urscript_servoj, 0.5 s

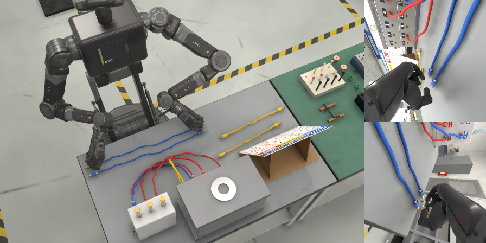R joints 4 25 -34 123 -33 -99 14, 364 -283 35, -1 -71 -71, 100 -2 0, 13, tips 17 27 107, 17 67 108, 6 43 74, -10 40 66, -21 39 60. L joints 60 41 -101 119 10 -113 69, 376 268 34, -2 71 -71, -100 -5 -1, 12, tips 17 -28 106, 17 -66 108, 6 -43 74, -10 -41 66, -21 -39 60. Torso joints 341. Base. Camera 1213 -183 1745, -45 19 -87, 41 91 -1
servoj([0.0626, 0.4286, -0.5902, 2.1425, -0.5840, -1.7296, 0.2395]) # right
rq_move(222) # right
set_thumb([0.017, 0.027, 0.107]) # right
set_index([0.017, 0.067, 0.108]) # right
set_middle([0.006, 0.043, 0.074]) # right
set_ring([-0.010, 0.040, 0.066]) # right
set_little([-0.021, 0.039, 0.060]) # right
servoj([1.0516, 0.7170, -1.7676, 2.0820, 0.1822, -1.9748, 1.2006]) # left
rq_move(223) # left
set_thumb([0.017, -0.028, 0.106]) # left
set_index([0.017, -0.066, 0.108]) # left
set_middle([0.006, -0.043, 0.074]) # left
set_ring([-0.010, -0.041, 0.066]) # left
set_little([-0.021, -0.039, 0.060]) # left
set_torso([0.341])
set_base([0.000, 0.000, 0.0000])

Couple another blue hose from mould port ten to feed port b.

servoj([0.0309, 0.4235, -0.6001, 2.0840, -0.6080, -1.6748, 0.2979]) # right
rq_move(221) # right
set_thumb([0.017, 0.028, 0.106]) # right
set_index([0.017, 0.066, 0.107]) # right
servoj([1.0004, 0.7047, -1.8031, 2.0473, 0.1044, -1.9533, 1.2473]) # left
set_index([0.017, -0.066, 0.107]) # left
set_middle([0.006, -0.044, 0.074]) # left
set_base([0.000, 0.000, 0.0001])
